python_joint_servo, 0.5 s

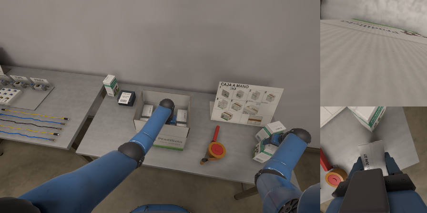R joints 50 29 59 6 -73 -23, 468 -646 157, 24 -13 -96, -47 -88 0, 63. L joints -27 36 49 4 -84 -164, 575 -49 161, -2 -7 -100, 18 98 -7, 70. Torso joints 836. Base. Head 0 52. Camera 107 0 975, 62 0 -78, 0 -100 0
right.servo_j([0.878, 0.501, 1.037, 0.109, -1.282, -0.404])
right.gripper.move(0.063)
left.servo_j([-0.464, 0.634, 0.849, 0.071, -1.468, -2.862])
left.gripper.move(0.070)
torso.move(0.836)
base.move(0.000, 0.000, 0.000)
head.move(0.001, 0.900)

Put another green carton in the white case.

right.servo_j([0.859, 0.445, 1.330, 0.039, -1.657, -0.363])
right.gripper.move(0.053)
left.servo_j([-0.436, 0.644, 1.053, 0.078, -1.679, -2.873])
